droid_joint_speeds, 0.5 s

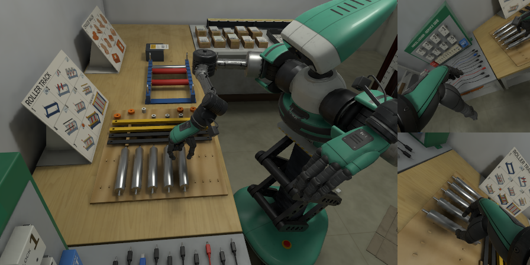R joints 106 30 -88 104 55 -94 92, 570 -54 80, 0 1 -100, 94 -33 -1, 22, tips 15 21 124, 15 73 126, 6 43 74, -10 40 66, -22 39 59. L joints 131 88 -71 118 99 -96 23, 419 344 302, 0 0 -100, -99 17 0, 96, tips 15 12 123, 21 -106 124, 4 -106 125, -13 -107 122, -28 -104 102. Torso joints 149. Base. Camera 827 559 710, -36 -70 -62, -90 43 4

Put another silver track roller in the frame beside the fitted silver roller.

[-0.07, 0.03, -0.04, 0.06, -0.07, 0.03, 0.05, 0.77, 0.000, 0.000, 0.000, 0.000, 0.000, 0.000, 0.000, 0.000, 0.000, 0.000, 0.000, 0.000, 0.000, 0.000, 0.000, 0.00, 0.00, 0.00, 0.00, 0.00, 0.00, 0.00, 0.00, 0.000, 0.000, 0.000, 0.000, 0.000, 0.000, 0.000, 0.000, 0.000, 0.000, 0.000, 0.000, 0.000, 0.000, 0.000, 0.000, 0.000, 0.000, 0.000]
